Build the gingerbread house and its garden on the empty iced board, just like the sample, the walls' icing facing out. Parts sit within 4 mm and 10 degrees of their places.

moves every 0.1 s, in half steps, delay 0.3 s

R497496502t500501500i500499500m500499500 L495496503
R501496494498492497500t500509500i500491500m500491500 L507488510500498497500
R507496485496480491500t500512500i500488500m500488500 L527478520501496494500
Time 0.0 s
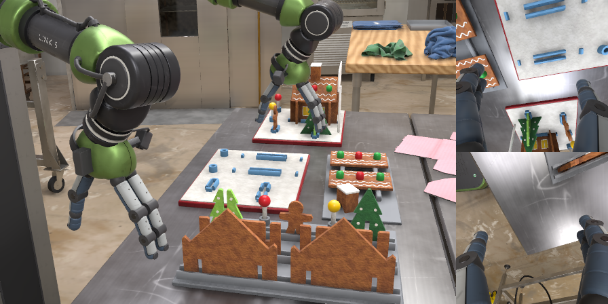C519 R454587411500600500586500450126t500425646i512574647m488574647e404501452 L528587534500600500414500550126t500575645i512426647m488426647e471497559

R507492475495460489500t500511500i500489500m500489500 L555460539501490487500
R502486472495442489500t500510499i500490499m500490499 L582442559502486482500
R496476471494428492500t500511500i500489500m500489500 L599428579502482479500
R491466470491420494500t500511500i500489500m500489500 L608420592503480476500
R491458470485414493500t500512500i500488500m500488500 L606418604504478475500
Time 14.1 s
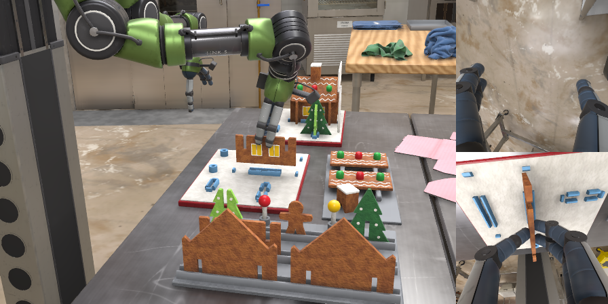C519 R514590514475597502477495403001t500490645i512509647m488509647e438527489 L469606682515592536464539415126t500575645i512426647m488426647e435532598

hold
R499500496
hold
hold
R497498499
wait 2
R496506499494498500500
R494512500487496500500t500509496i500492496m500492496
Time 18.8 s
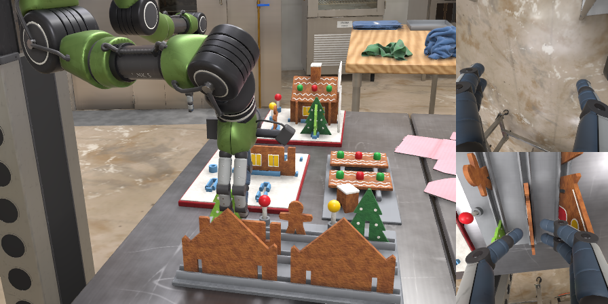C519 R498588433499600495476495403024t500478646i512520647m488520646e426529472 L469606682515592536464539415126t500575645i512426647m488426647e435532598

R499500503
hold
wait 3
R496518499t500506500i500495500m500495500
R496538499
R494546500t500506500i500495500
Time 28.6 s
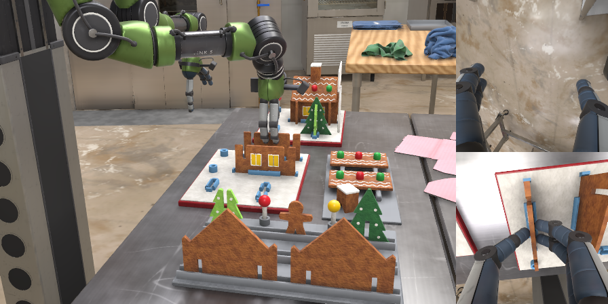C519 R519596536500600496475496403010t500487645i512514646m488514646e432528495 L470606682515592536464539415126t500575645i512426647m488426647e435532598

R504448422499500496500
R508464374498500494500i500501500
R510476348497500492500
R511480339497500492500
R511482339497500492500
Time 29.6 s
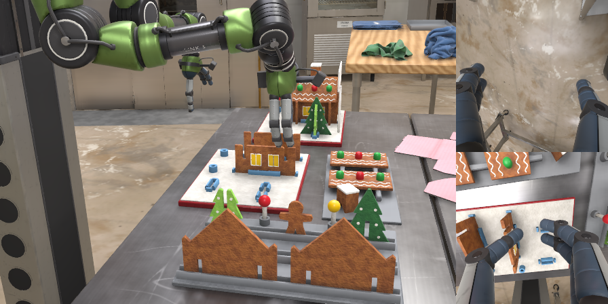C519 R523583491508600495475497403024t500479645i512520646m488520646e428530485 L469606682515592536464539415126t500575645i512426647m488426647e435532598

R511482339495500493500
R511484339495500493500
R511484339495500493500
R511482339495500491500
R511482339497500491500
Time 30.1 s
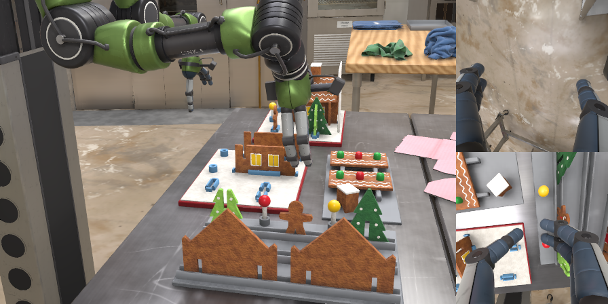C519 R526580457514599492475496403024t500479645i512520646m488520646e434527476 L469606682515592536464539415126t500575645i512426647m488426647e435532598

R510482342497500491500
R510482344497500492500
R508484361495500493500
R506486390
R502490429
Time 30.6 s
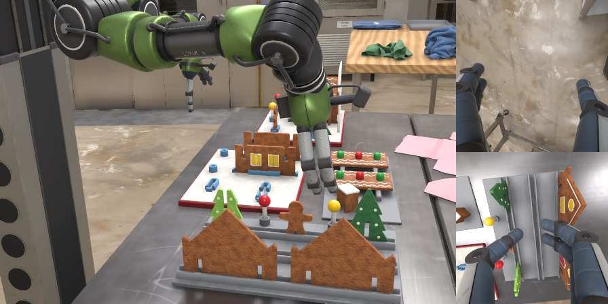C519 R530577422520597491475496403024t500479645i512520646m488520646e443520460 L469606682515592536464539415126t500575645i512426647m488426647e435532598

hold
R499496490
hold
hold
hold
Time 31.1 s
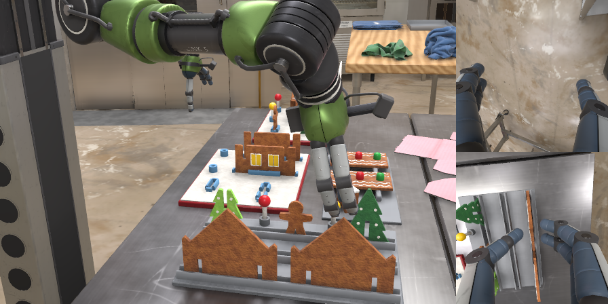C519 R531575407522597490475495403024t500479645i512520646m488520646e448515451 L469606681515592536464539415126t500575645i512426647m488426647e435532598

R498516501499500498500
R498534501
R498550501
R498554501t500504500i500496500m500497500
R498554501m500496500
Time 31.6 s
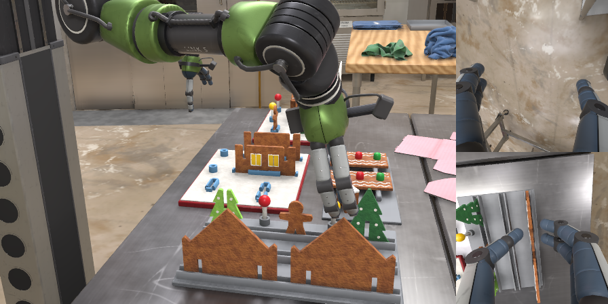C519 R531577407523597489474495403024t500479645i512520646m488520646e448515452 L469606682515592536464539415126t500575645i512426647m488426647e435532598

R498550501t500504500i500496500
R496542501t500504500i500495500m500496500
R496532501t500504500m500496500
R496518501t500504500i500495500
Rt500504500i500495500m500496500
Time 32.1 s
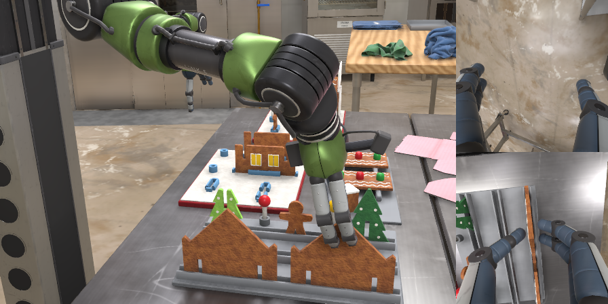C519 R531589407523597489474495403015t500483645i512515646m488516646e450513450 L469606682515592536464539415126t500575645i512426647m488426647e435532598

Rt500504500i500495500m500496500
Rt500504500i500495500
Rt500505500i500495500m500496500
Rt500499500i500500499m500496501
R498500501t500501499i500498499m500501500
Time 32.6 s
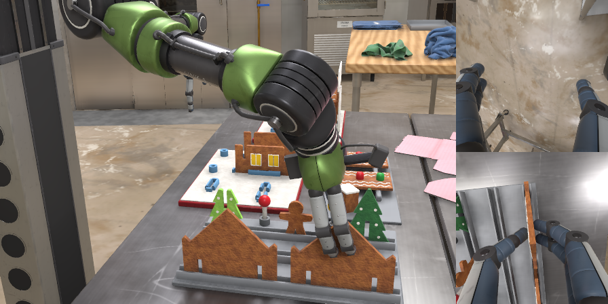C519 R531591407523597489474495403004t500489645i512509647m488510646e450513450 L469606682515592536464539415126t500575645i512426647m488426647e435532598

Rt500505498i500495498m500498499
Rt500510496i500492497m500496497
Rt500512495i500491497m500492497
Ri500490496
Rm500493497
R498484501
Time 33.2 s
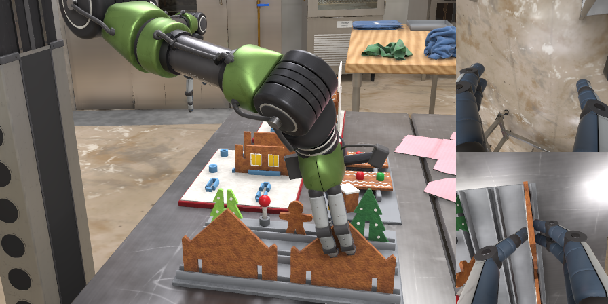C519 R531591407523597489474495403001t500490645i512508647m488509646e450513450 L469606682515592536464539415126t500575645i512426647m488426647e435532598

R498460501
R498442511496488495500
R495438534488464485500
R493444551481442477500
R493450558475434473500
R493456558474434473500
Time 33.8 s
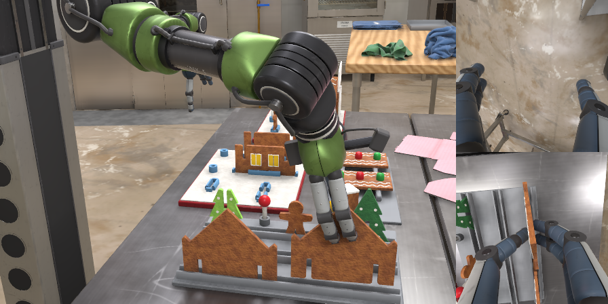C519 R531584409526596489481493402001t500490645i512508647m488509646e447516453 L469606681515592536464539415126t500575645i512426647m488426647e435532598

R494460555472438476500
R493464553471440478500
R495466553469440479500
R493472553470440481500
R495474553468442482500
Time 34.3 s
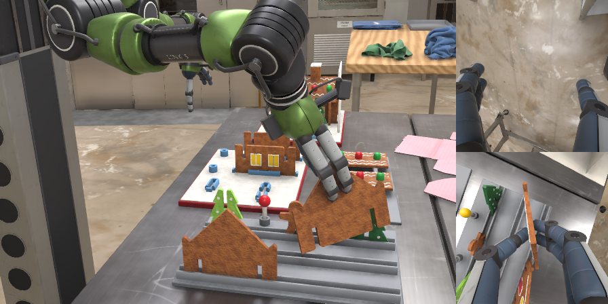C519 R531574421550586489525474407001t500490645i512508647m488509646e438523463 L469606682515592536464539415126t500575645i512426647m488426647e435532598

R494478555465442485500
R495482557464440487500
R494486561461436491500
R497488563459434493500
R496492567456432496500
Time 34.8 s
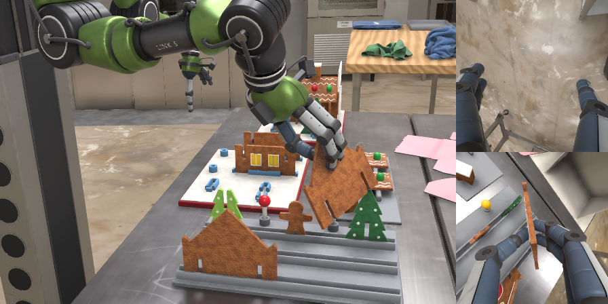C519 R530569432564576494556448435001t500490645i512508647m488509646e432527471 L469606682515592536464539415126t500575645i512426647m488426647e435532598

R498496571454430497500
R496500573454430502500
R496502573455428505500
R498500573455428512500
R498500573459430517500
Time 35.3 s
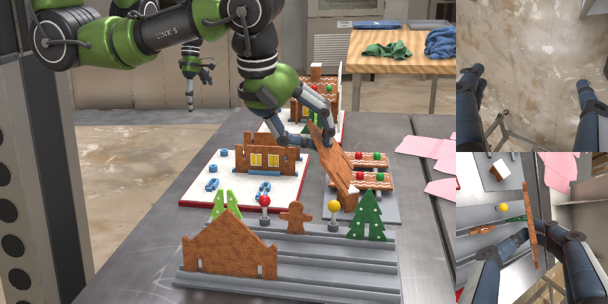C519 R530567447567574504574433489001t500490645i512508647m488509646e427529478 L469606682515592536464539415126t500575645i512426647m488426647e435532598

R498500571461432522500
R499500568464432523500
R499500568464432525500t500509496m500492496
R501500568466432525500
R498500566468432522500
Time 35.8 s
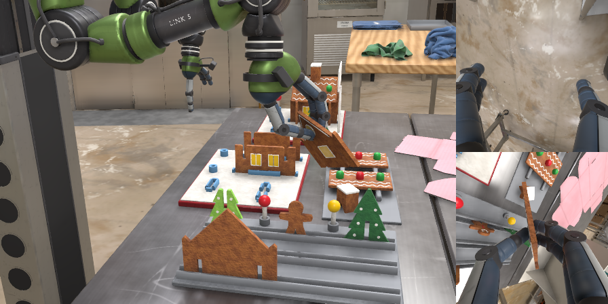C519 R529568463553584512571448547001t500490645i512508647m488509646e429529482 L469606682515592536464539415126t500575645i512426647m488426647e435532598

R500500566469432521500
R498500566472430523500
R500500566472430523500
R498500566475428524500
R501500568474426522500
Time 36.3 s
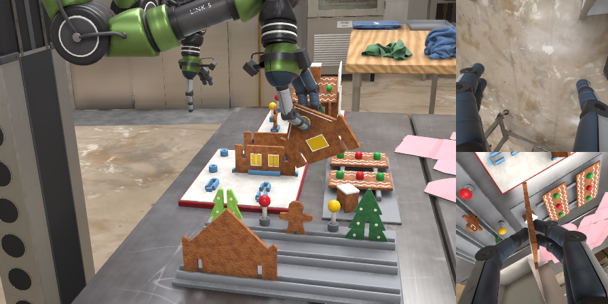C519 R529568477531594512542475587001t500490645i512508647m488509646e434528487 L469606682515592536464539415126t500575645i512426647m488426647e435532598

R499500568476424521500
R498502571478424521500
R498500571478422523500
R498500571480420522500
R498502571482418521500
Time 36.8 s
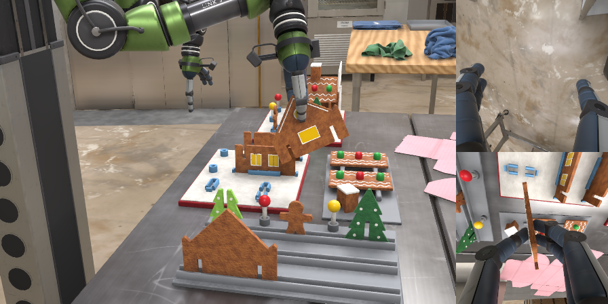C519 R528569492509599504491497600001t500490645i512508647m488509646e437527492 L470606682515592536464539415126t500575645i512426647m488426647e435532598

R498502571484418521500
R498502571486418520500
R498502571486418520500
R497504569490420519500
R496504565491424518500
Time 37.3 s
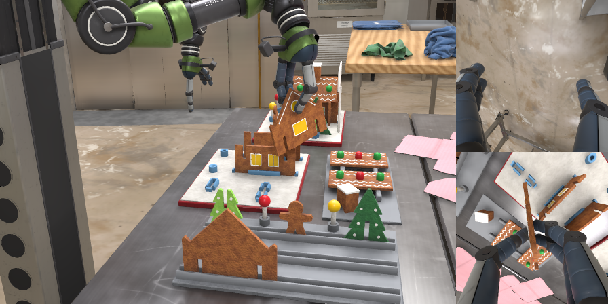C519 R528570508494599491436503577001t500490645i512508647m488509646e439526498 L469606682515592536464539415126t500575645i512426647m488426647e435532598

R495504557493434515500
R496502544496448512500
R497502527498466507500
hold
R497500503501494502500
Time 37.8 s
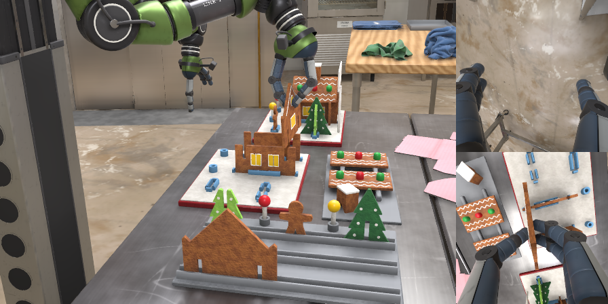C519 R527571521489597478406497533001t500490645i512508647m488509646e439525502 L469606682515592536464539415126t500575645i512426647m488426647e435532598

hold
hold
hold
hold
hold
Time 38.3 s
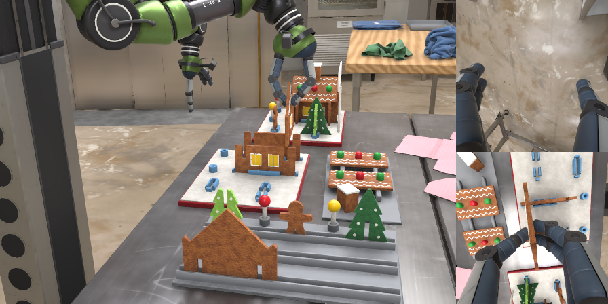C519 R527571523489597477404495526001t500490645i512508647m488509646e439525502 L469606682515592536464539415126t500575645i512426647m488426647e435532598

R497498497
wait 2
R497506497499502503500
R497514497495506504500
R497518497
R497518499499504503500
R497522499
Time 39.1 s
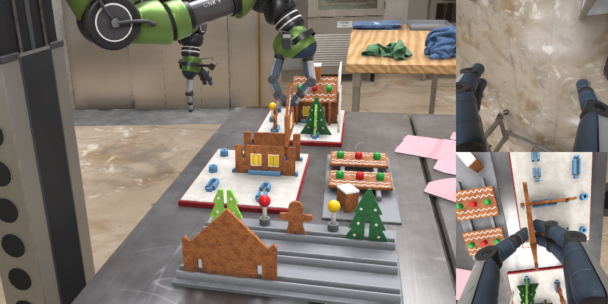C519 R527572522488596477404494527001t500490645i512508647m488509646e439525503 L469606682515592536464539415126t500575645i512426647m488426647e435532598

R497526499
R497534499500500500500
R497538499
R498542501
R497542499
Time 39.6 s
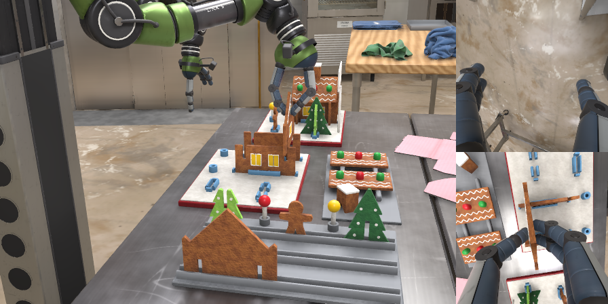C519 R527578522486596476405493529001t500490645i512508647m488509646e440524503 L469606682515592536464539415126t500575645i512426647m488426647e435532598

R497540499
R497538499
R497532499
R497524499
hold
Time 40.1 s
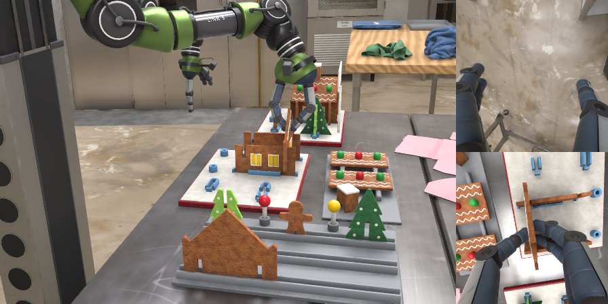C519 R527587522486596476405493529001t500490645i512508647m488509646e440524503 L469606682515592536464539415126t500575645i512426647m488426647e435532598

R497506499
hold
hold
hold
R497500499t500504498i500495498m500496498
R497498499t500500501i500499500m500499500
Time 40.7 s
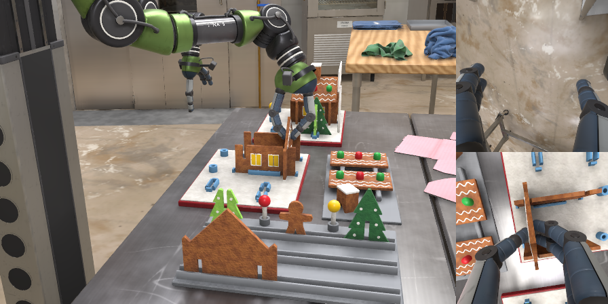C519 R527590522486596476405493529001t500490645i512508647m488509646e441524503 L469606682515592536464539415126t500575645i512426647m488426647e435532598

Rt500499500i500502500m500501500
Rt500497500i500503500m500503500
Rt500496500i500504500m500504500
R497494499t500501500i500499500m500499500
R497474499t500493500i500508500m500508500
R497446499t500493500i500508500
R497420497
R495404491500502500500t500496500m500504501
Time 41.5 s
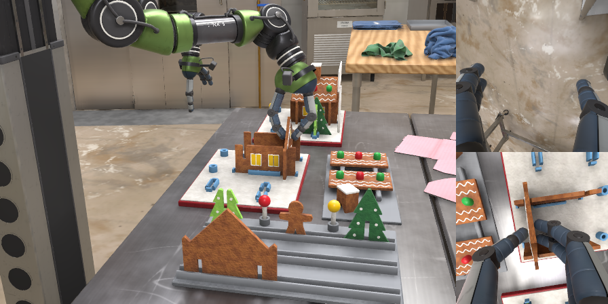C519 R527589522486596476405493529007t500487645i512511647m488512646e441524503 L470606682515592536464539415126t500575645i512426647m488426647e435532598

R489402474502510499500
R482410449502520499500
R470434415506536498500
R461458384508548497500
R452476364507556495500
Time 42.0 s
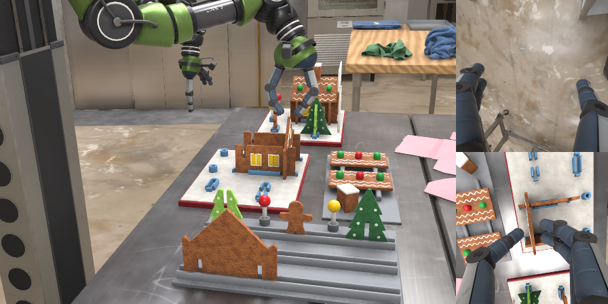C519 R526572520486596477405494532024t500479645i512519647m488520647e439525502 L469606682515592536464539415126t500575645i512426647m488426647e435532598

R449484355507560495500
R448490353506560494500
R450492352506560494500
R449496355506560492500
R449500355503560490500
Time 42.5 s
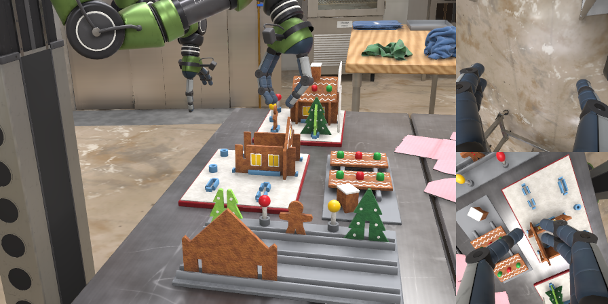C519 R518564495483598489423494564024t500479645i512519647m488520647e431529492 L469606682515592536464539415126t500575645i512426647m488426647e435532598

R448506353503562490500
R448512353503560490500
R448516353501560491500
R449520355500560489500
R449522357499560490500
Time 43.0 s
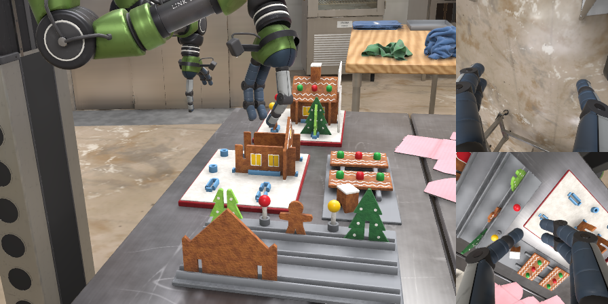C519 R508564464487599501458494591024t500479645i512519647m488520647e424530485 L469606682515592536464539415126t500575645i512426647m488426647e435532598

R450524359499560490500
R453528366497556491500
R457530379497550491500
R467530408495538493500
R477526436497526497500
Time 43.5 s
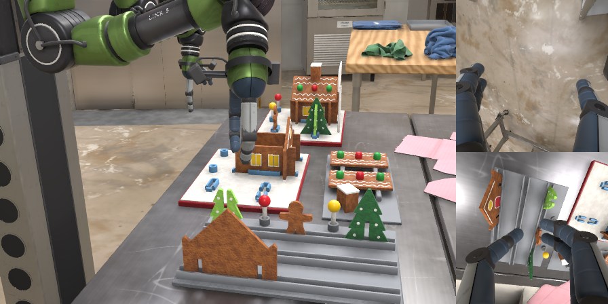C519 R498569433496600506501494600024t500479645i512519647m488520647e423530479 L469606682515592536464539415126t500575645i512426647m488426647e435532598

R487518464497514499500
hold
hold
hold
hold
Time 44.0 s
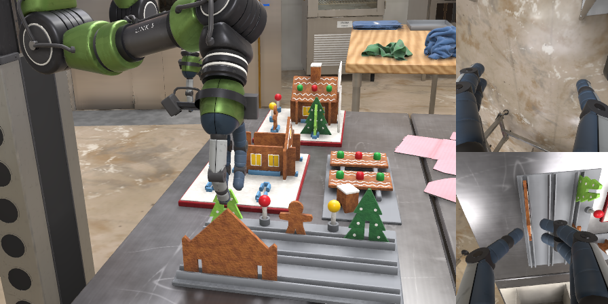C519 R493574417501600505524495597024t500479645i512519647m488520647e424530476 L469606682515592536464539415126t500575645i512426647m488426647e435532598

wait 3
R498500501
hold
hold
R498516501
R498534501
R498550501
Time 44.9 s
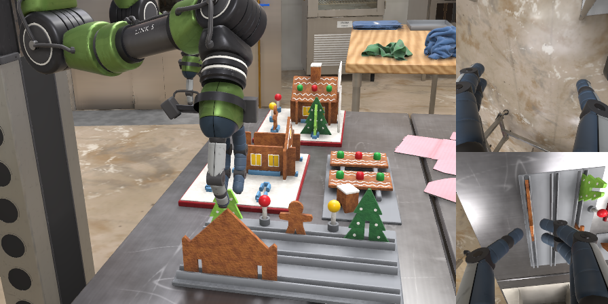C519 R493575417501600505524495597024t500479645i512519647m488520647e424530476 L469606682515592536464539415126t500575645i512426647m488426647e435532598

R498554501t500504500i500495500m500495500
R498554501t500505500i500494500m500494500
R498550501t500505500i500494500
R498542501t500505500i500494500m500494500
R498532501t500505500i500494500m500494500
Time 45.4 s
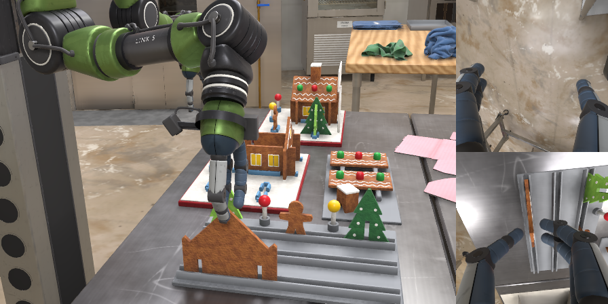C519 R493583417501600505524495597020t500481645i512518647m488518647e423530476 L469606682515592536464539415126t500575645i512426647m488426647e435532598

R498520501t500505500i500494500m500494500
Rt500505500i500494500m500494500
Rt500505500i500494499m500494499
Rt500502499i500497498m500498499
Rt500506497i500494497m500496498
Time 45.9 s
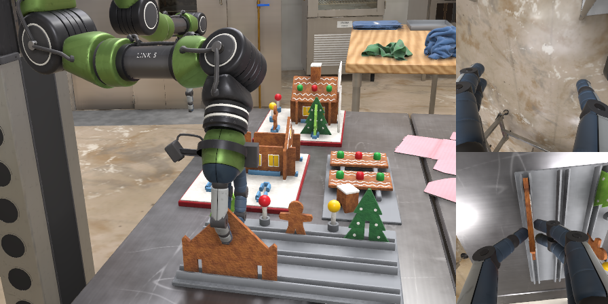C519 R493591417501600505524495597005t500488646i512509647m488510647e423530476 L469606682515592536464539415126t500575645i512426647m488426647e435532598

Rt500510495i500492496m500493497
Rt500511495i500491496m500492496
Ri500490496
Rm500492496
hold
Rm500492497
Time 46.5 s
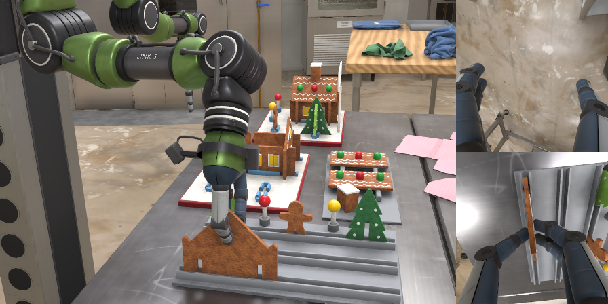C519 R493591417501600505524495597001t500490645i512508647m488508646e423530476 L469606682515592536464539415126t500575645i512426647m488426647e435532598

hold
R497486499
R497462499
R501442521499492498500
R506432559499476498500
R509430599500462500500
R511430621501452502500
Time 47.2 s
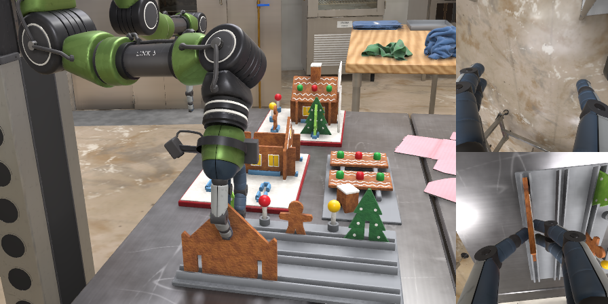C519 R493586417501600505523495597001t500490645i512508647m488508647e423530477 L469606682515592536464539415126t500575645i512426647m488426647e435532598

R514430629500448500500
R515432631502446499500
R516444634502444499500
R515464639503442501500
R515486645503440501500
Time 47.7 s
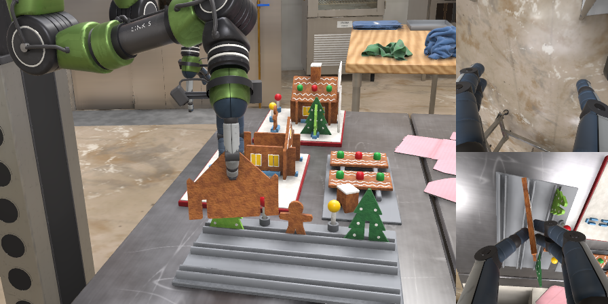C519 R496571441500600504490496599001t500490645i512508647m488508647e414532484 L469606682515592536464539415126t500575645i512426647m488426647e435532598

R514498648503440501500
R515506650502440499500
R517508649502440499500
R517508649502440499500
R517508649502438499500
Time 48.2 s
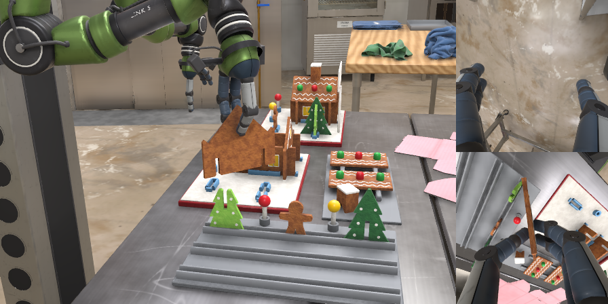C519 R499567472497600503449496586001t500490645i512508647m488508647e408532487 L469606682515592536464539415126t500575645i512426647m488426647e435532598

R517508649502438499500
R517508649502438499500
R515508643503442501500
R513508633504446501500
R512508612504454501500
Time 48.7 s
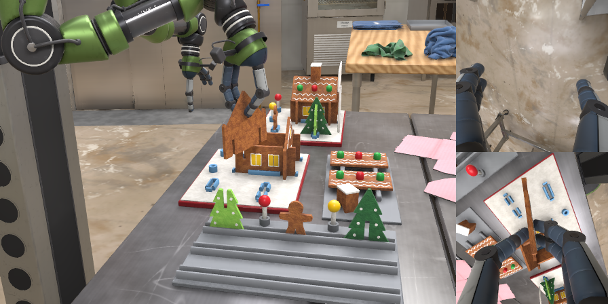C519 R503569504496600501417496555001t500490645i512507647m488508647e410532488 L469606682515592536464539415126t500575645i512426647m488426647e435532598

R509506584504466499500
R504504554502478499500
R500502525
hold
hold
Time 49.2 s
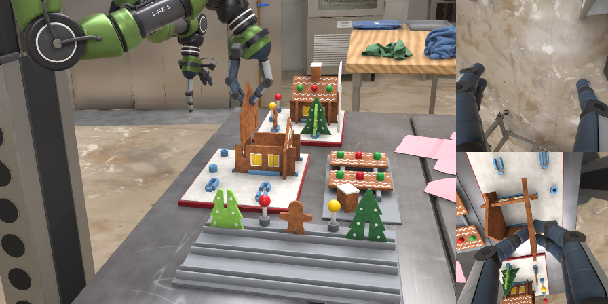C519 R505570526495600501404495527001t500490645i512507647m488508647e416532492 L470606682515592536464539415126t500575645i512426647m488426647e435532598

hold
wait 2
R497506499501502504500
R497512497502502506500
R497518497502502506500
R497518497
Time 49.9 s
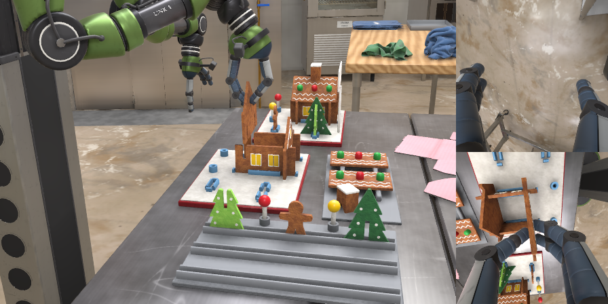C519 R505571528495600501403494525001t500490645i512507647m488508647e416531492 L469606682515592536464539415126t500575645i512426647m488426647e435532598

R495524498
R496530499
R497536499
R497538499
R497540499
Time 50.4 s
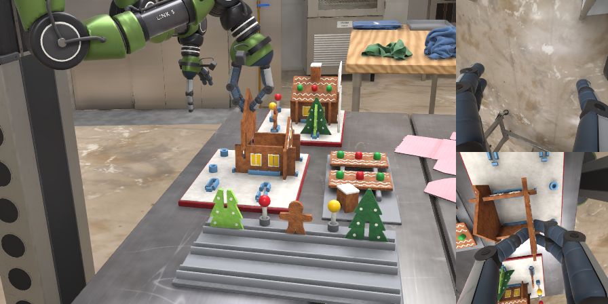C519 R505576528492600502404492526001t500490645i512507647m488508647e417531492 L470606682515592536464539415126t500575645i512426647m488426647e435532598

R497540499
R497538499
R497534499
R497528497
R497522499
